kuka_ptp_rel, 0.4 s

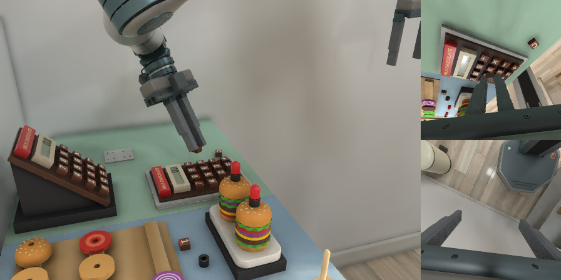R joints 97 -23 144 144 -48 -57 -131, 317 -306 201, 0 0 -100, 0 100 0, 128. L joints 37 53 -64 88 -96 95 45, 396 382 83, -54 -13 -83, 25 -97 -1, 17. Torso joints 945. Base. Camera -257 807 460, 74 -52 -43, -58 -81 0

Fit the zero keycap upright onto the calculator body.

R: PTP_REL {A1 0.02, A2 0.07, A3 -0.01, A4 -0.14, A5 -0.14, A6 0.11, A7 0.09}
L: PTP_REL {A1 -17.80, A2 11.53, A3 5.25, A4 13.11, A5 5.44, A6 -27.99, A7 25.22}
L: GRIP(0.0)
